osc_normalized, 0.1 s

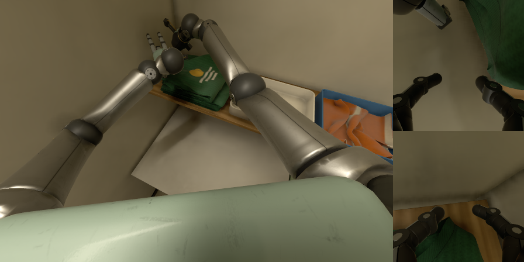R 884 30 1257, 66 36 -67, 71 -60 37, 37, tips 0 -28 145, 23 102 129, 0 26 147, -23 102 129. L 735 96 1275, 81 31 -50, -50 -8 -86, 45, tips 0 32 145, 23 -103 129, 0 -30 147, -23 -101 130. Base. Head -6 59. Camera 125 -7 1652, 51 -6 -86, -11 -99 0

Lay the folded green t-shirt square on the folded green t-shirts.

[-0.012, -0.012, 0.028, -0.004, 0.008, -0.001, 0.42, 0.000, 0.000, 0.000, 0.000, 0.000, 0.000, 0.000, 0.000, 0.000, 0.000, 0.000, 0.000, -0.021, -0.014, 0.029, -0.029, 0.016, -0.023, 0.29, 0.000, 0.000, 0.000, 0.000, 0.000, 0.000, 0.000, 0.000, 0.000, 0.000, 0.000, 0.000, 0.000, 0.000, 0.000, 0.000, 0.000]
